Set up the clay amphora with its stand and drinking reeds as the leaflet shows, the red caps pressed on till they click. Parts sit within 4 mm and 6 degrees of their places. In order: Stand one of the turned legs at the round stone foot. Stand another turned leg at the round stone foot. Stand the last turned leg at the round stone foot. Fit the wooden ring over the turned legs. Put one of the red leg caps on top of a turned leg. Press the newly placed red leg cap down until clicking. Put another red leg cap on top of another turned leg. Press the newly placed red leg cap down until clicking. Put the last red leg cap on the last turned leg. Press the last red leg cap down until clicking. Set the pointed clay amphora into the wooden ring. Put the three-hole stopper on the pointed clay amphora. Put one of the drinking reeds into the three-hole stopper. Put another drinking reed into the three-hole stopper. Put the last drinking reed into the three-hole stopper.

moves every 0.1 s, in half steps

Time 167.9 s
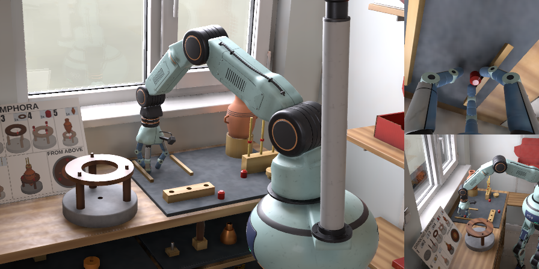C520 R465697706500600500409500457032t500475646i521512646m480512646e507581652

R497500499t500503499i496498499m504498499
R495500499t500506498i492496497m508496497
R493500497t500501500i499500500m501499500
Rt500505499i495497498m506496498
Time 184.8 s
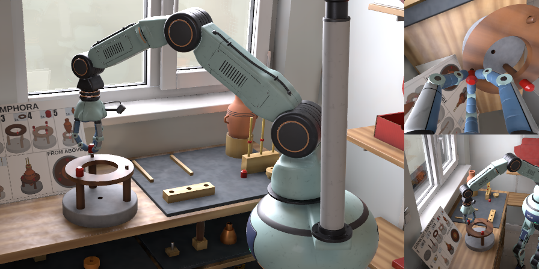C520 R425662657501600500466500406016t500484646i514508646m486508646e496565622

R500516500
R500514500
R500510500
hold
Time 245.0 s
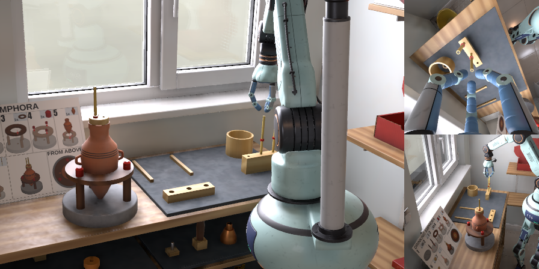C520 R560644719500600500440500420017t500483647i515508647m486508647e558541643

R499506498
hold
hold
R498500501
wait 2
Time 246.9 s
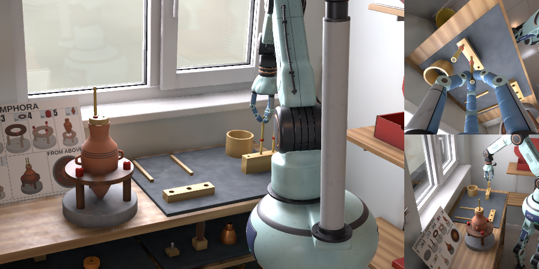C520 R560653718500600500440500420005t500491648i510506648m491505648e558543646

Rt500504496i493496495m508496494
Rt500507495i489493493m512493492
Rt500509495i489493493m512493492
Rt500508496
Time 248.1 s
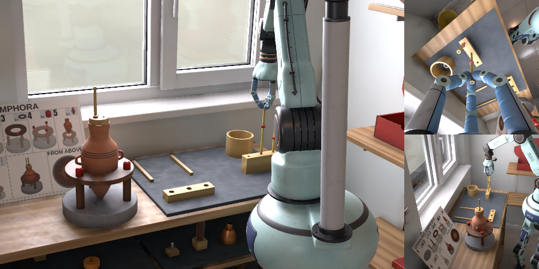C520 R560639718500600501440501420003t500491646i509505646m492504647e558539640

R463420478500496500500
R439434465500494500500
R422452456498494501500
R416462450498492501500
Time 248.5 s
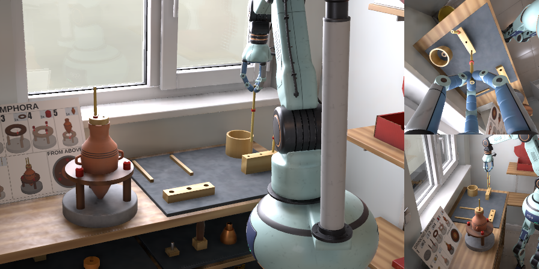C520 R548625711500600501443501418003t500491646i509505646m492504647e554533629

R416464450498492501500
R416464450498492501500
R413464450498492501500
R416464450498492501500
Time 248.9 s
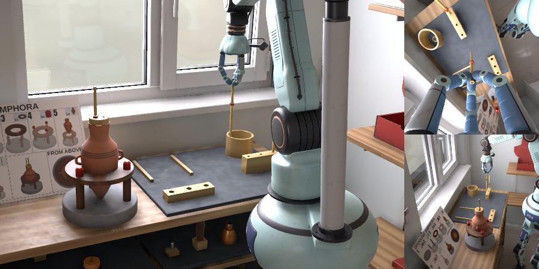C520 R529616699500600501449501414003t500491646i509505646m492504647e550530619

R417462452500492500500m512495493
R414462451500492500500
R414464451498492501500
R413464450498492501500
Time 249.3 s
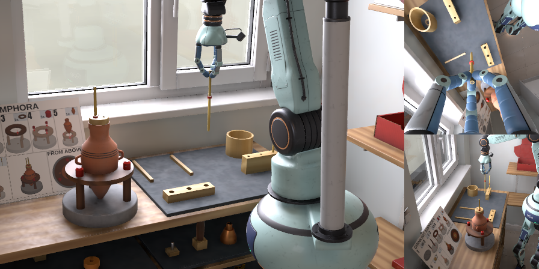C520 R512609690501600501453501412003t500491646i509505646m492505647e547529612

R416464450498492501500
R413462450498492501500
R414464451498492501500
R414464451498492501500
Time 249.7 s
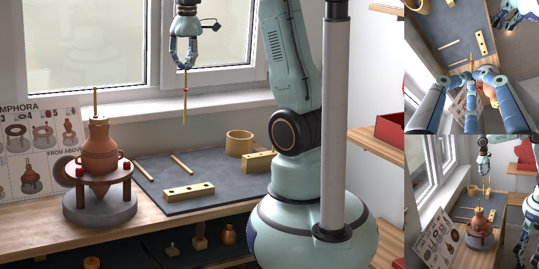C520 R491600677501600501460501409003t500491646i509505646m492505647e543529609

R414464451498492501500
R414464451498492501500
R413464450498492501500
R413462450498492501500
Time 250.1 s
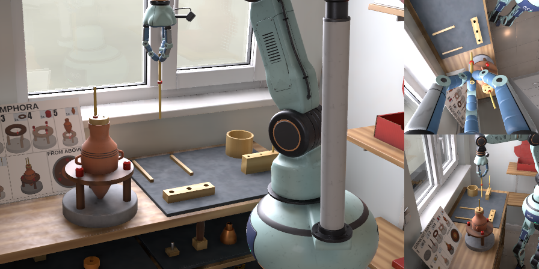C520 R472591666501600500465501406003t500491646i509505646m492505646e536531609

R414464451498492501500
R414464451499492503500
R413464450501492502500
R413464450500492500500
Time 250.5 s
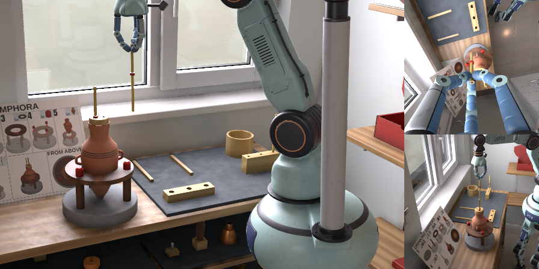C520 R453583654501600501471501404003t500491646i509505646m492505646e525536610

R416466450498492501500
R418466454498492501500
R427472460498492501500
R454494474
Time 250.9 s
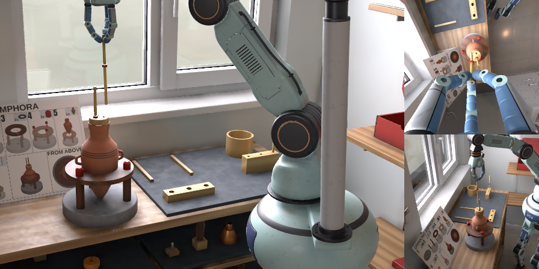C520 R436575644501600500477501403003t500491646i509505646m492505646e508548613

R479510489
R496508498
R500504500
hold
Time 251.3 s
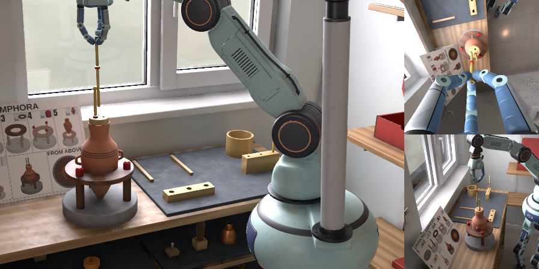C520 R433577642500600500477500403003t500491646i509505646m492505646e506550613

hold
hold
hold
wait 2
R497514499
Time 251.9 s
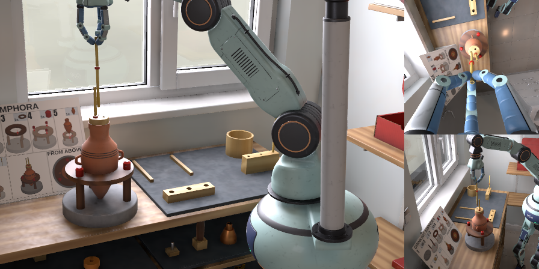C520 R433577642500600500477500403003t500491646i509505646m492505646e506550613

R496526500
R496524500
R498522501
R500520500
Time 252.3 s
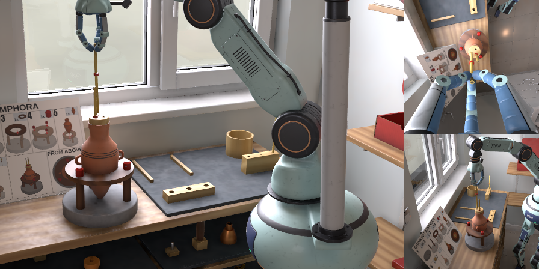C520 R432582642501600500477500403003t500491646i509505646m492505646e508548612

R500516500
R500510500
hold
hold
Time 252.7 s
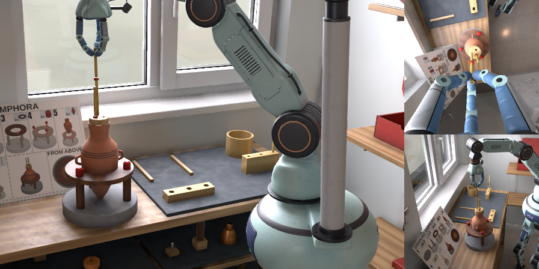C520 R432585642500600500477500403003t500491646i509505646m492505646e509547611

R502522499
R504548500499498503500
R503568501
R503580501501500502500
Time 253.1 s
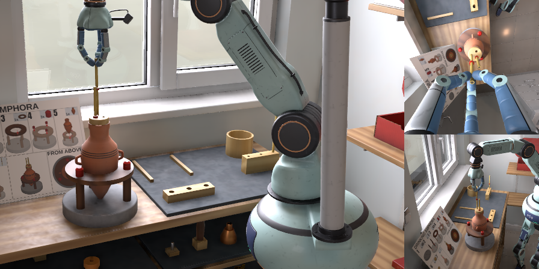C520 R433594642499600499478499402003t500491646i509505646m492505646e512544610

R500580500
R499564498
R500548500
R500530500
